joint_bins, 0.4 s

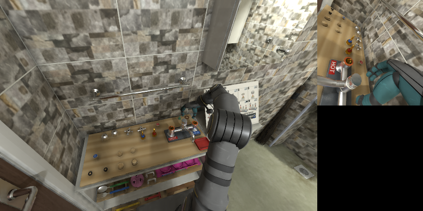R joints 38 28 3 82 40 71 -99, 492 -175 160, 2 2 -100, 64 77 3, 45, tips 12 10 105, 20 68 105, 6 68 105. Torso joints 424. Camera 22 135 668, 75 -21 -63, -27 -96 0

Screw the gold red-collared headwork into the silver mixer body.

104 129 146 138 118 126 113 144 128 128 128 128 128 128 128 128 128 128
